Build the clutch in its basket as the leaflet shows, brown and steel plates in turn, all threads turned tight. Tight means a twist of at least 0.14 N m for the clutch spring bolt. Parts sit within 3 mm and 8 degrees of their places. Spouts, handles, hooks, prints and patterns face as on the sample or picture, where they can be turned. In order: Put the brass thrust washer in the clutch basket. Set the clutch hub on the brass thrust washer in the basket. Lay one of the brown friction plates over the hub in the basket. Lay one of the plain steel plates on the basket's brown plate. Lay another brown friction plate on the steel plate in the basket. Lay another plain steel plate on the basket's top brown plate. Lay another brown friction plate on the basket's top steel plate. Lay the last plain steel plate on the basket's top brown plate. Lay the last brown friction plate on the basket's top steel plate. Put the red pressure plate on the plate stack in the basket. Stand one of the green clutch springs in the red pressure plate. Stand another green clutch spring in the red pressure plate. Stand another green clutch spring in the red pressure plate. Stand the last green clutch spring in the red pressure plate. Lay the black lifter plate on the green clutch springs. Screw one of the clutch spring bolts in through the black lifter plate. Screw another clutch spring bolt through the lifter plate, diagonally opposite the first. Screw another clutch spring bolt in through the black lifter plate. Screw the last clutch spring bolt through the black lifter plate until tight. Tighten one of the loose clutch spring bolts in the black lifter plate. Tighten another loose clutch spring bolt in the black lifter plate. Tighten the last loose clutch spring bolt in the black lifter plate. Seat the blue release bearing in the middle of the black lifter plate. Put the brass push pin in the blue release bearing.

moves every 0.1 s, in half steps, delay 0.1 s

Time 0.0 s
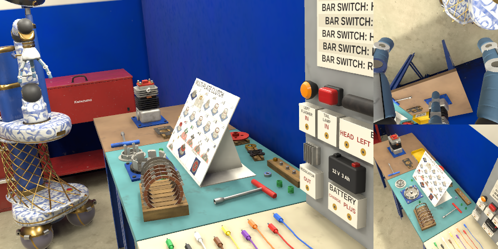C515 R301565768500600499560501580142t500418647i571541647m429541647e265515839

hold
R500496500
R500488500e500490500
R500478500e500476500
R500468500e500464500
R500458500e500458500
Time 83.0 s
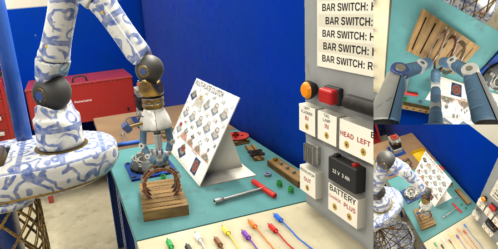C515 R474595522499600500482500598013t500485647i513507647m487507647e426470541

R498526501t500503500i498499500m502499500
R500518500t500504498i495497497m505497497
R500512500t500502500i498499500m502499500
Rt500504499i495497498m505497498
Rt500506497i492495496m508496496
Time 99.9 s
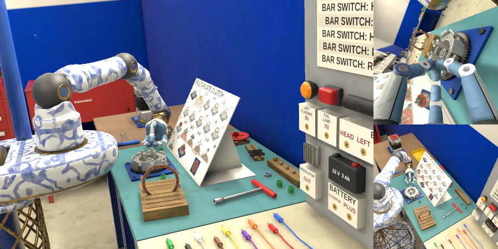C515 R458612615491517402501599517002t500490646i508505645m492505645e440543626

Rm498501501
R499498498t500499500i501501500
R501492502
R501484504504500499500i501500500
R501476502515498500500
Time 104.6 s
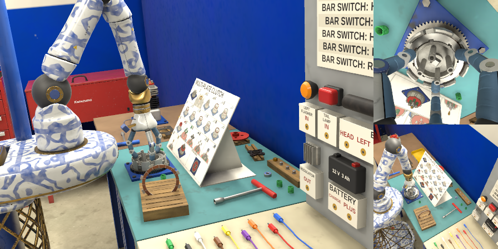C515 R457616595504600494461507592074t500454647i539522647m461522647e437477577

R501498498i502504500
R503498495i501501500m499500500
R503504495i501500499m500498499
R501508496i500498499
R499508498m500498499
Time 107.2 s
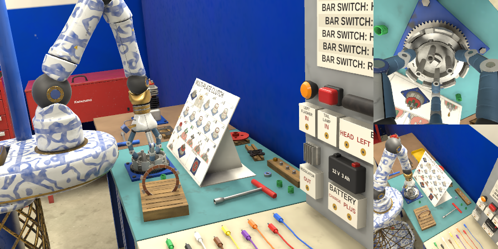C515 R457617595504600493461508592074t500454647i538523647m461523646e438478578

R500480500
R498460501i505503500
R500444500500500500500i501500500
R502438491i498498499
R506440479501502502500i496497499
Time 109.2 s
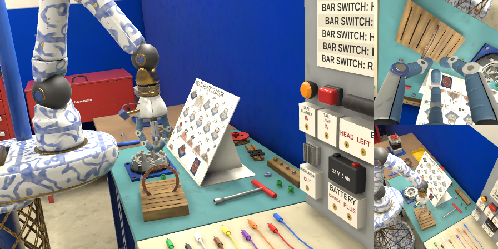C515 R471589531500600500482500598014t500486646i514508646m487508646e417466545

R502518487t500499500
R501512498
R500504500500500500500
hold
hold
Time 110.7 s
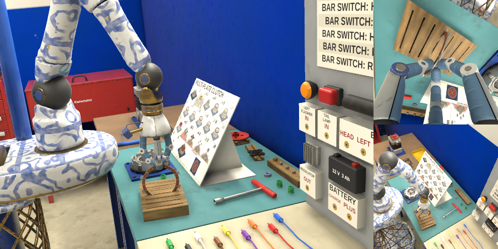C515 R472600528500600500482500598003t500488645i508505644m493504644e428471539

Rt500511495i488493493m512492493
Rt500519488i479487483m521487483
Rt500523484i474485477m526484476
hold
Rt500523485i474485477m526484476
hold
Rt500522486
hold
R500496500
R500488500
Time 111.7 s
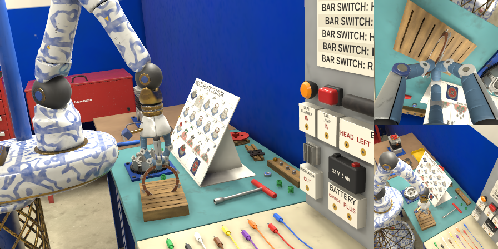C515 R472601528500600500482500598000t500491644i505504643m495503643e429471539

R500474500
R500456500
R500436500
R502420499
R501410502
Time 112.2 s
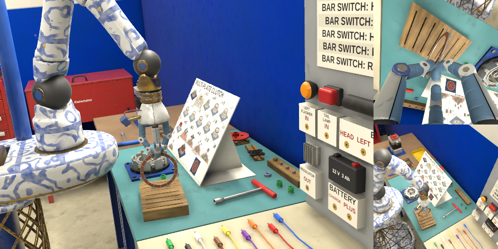C515 R472590528500600500482500598000t500491644i505504643m495503643e421468542

R500408508498502501500
R498424521492502500500
R495452539484502501500
R490484557473504502500
R489512574466506500500
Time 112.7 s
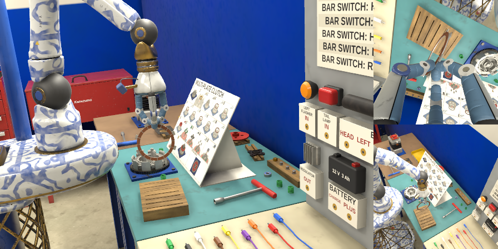C515 R471571534500600491484509598000t500491644i505504643m495503643e406464551

R486530586462506499500
R485536588460506499500
R485536588460506499500
R487536588461508497500
R487536588461508497500
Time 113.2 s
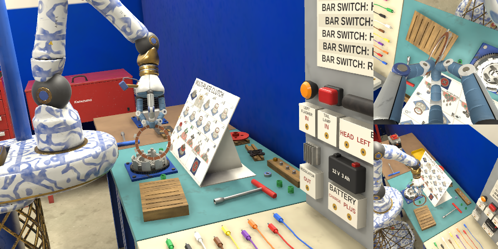C515 R468579555500590457489543590000t500491644i505504643m495503643e414465556

R487536588460508499500
R485538588460506499500
R486538586460506497500
R485538584460506497500
R485538584460508497500
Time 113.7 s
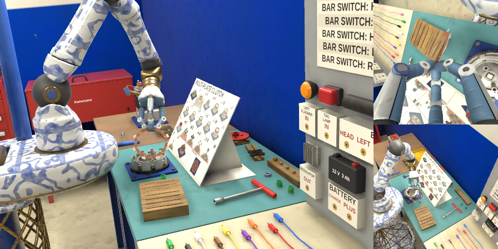C515 R464588577499569428495572569000t500491644i505504643m495503643e442479573

R486538586460506497500
R486538586460506497500
R485538582460506499500
R488540579462506499500
R488542566466504498500e482616587
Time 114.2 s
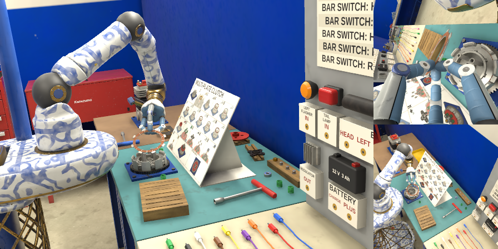C515 R460596599494539408500592539000t500491644i505504643m495503643e453508603

R489546547472504498500e470600574
R493540525481502499500e473572550
R498530507e481540529
R499516498498500501500e489516514
R499506498500500500500
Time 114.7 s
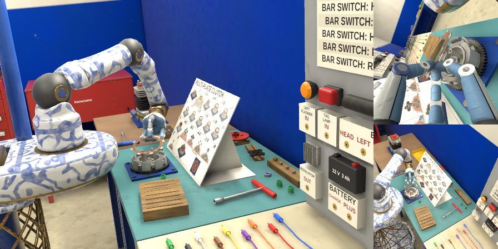C515 R458606608492521403501598521000t500491644i505504643m495503643e447531619

hold
hold
hold
R500506500
R500514500498500501500e490512509
R498524499498498501500e484520517
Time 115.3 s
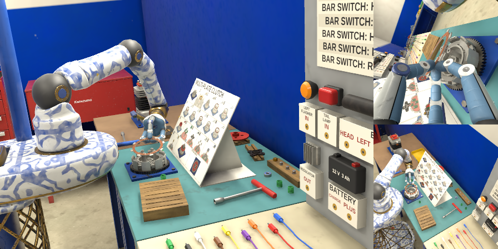C515 R458607608492521403501598521000t500491644i505504643m495503643e447531620

R498530499498498501500e482524518
R498528499498498501500e493526511
R500522500t500520487i477486480m524486479
R500514500t500515491i482489486m519489485
R500508500t500512493i486491490m515491489
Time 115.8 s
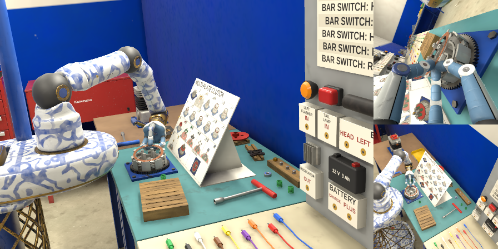C515 R458613608493519402501598519000t500491644i505504643m495504643e444537623

R500504500t500510495i488492493m512492492
Rt500509496i490494494m511493493
Rt500508496i491495495m509495494
Rt500507497i493496496m508496496
Rt500505498i496498498m505498498
R501500502t500504498i497499499m503498498
R501500504t500503498i499500499m502499498
R501498510t500502499i500501500m501500500
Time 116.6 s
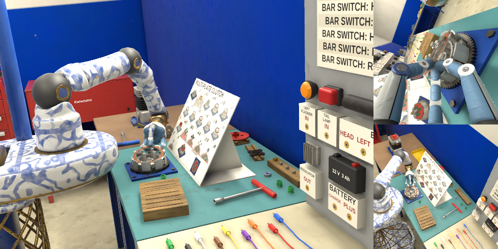C515 R458614608493519402501598519001t500488646i506503644m494503644e444539623

R501498516t500502499i501501500m500501500
R502498520i499500500m501500500
R501498518m502498499e486510510
R500498513t500498501i503502502m496502502e483508513
R500500508t500498502e484506511
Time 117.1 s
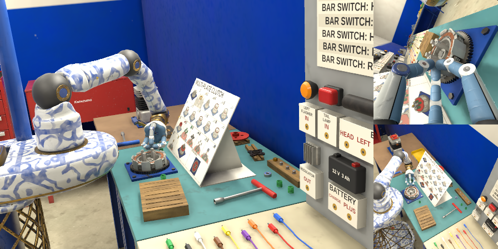C515 R458614612493519402501598519002t500489645i507504645m493504645e443541624

R501500504
hold
hold
hold
R500486500
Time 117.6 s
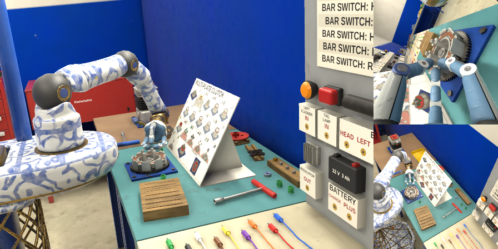C515 R458614613493519402501598519008t500487647i510506646m490506647e441541625

R500470500
R500444500
R500424500
R500410500e483424493
R500406500e473424493
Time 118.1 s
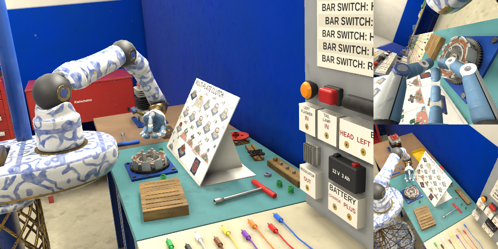C515 R458601613493520402501598520008t500487647i510506646m490506647e440532624

R501404502e467428493
R501404502e454436499
R501406502e435442507
R500412500499500498500e424454512
R500434500e437472513
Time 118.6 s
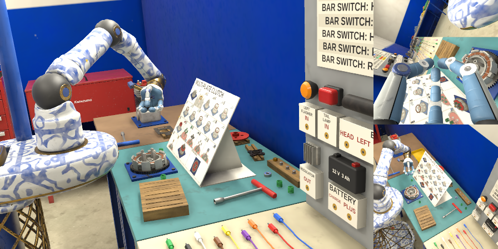C515 R458576613493520402501598520008t500487647i510506646m490506647e429513623

R500458500e457488509
R501480502e479498506
hold
hold
hold
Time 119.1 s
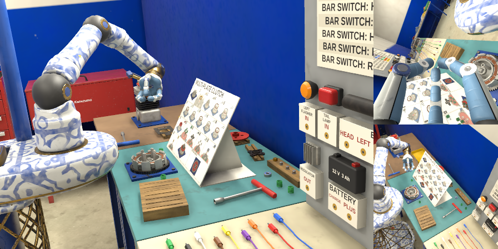C515 R458569613493520402501598520008t500487647i510506646m490506647e419509625

B502500500
B510499500
B520498499
B530496499
R504500499 B535496499
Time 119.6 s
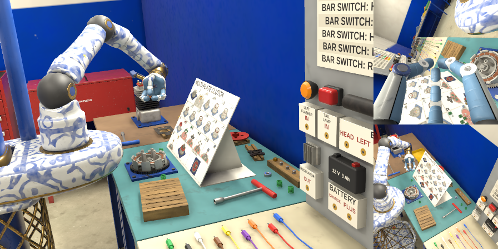C515 R463569614493520402501598520008t500487647i510506646m490506647e423509626

B537496499
B535497499
B529497499
B520498500
B509499500
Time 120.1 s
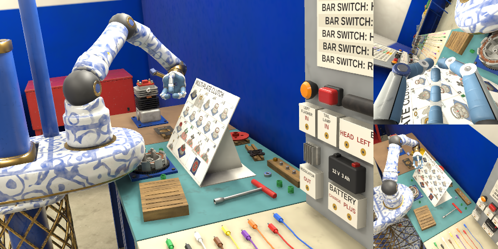C515 R481569617493520402501598519008t500487647i510506646m490506647e441509629

hold
hold
hold
hold
hold
